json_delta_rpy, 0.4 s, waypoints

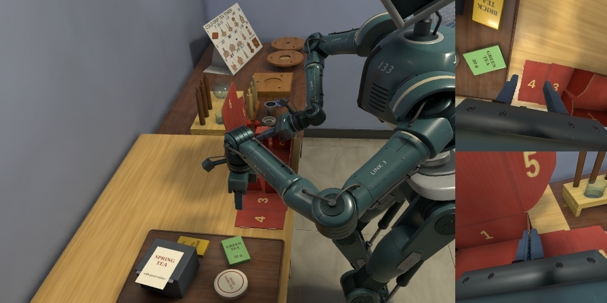R 443 -218 61, 90 -8 -43, -9 -100 0, 2. L 498 157 107, 7 -10 -99, -12 -99 9, 50. Base. Camera 404 1023 878, 11 -81 -57, -99 -6 -10

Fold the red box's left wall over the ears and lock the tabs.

{"right": {"position": {"x": 0.9, "y": 0.6, "z": -10.8}, "rotation": {"roll": -0.4, "pitch": 0.8, "yaw": 0.5}, "grip": 0.03}, "left": {"position": {"x": 1.0, "y": -0.5, "z": -29.6}, "rotation": {"roll": 0.0, "pitch": -0.2, "yaw": 0.1}}, "base": {"forward": 0.0, "left": -0.1, "turn_left": 0.0}}
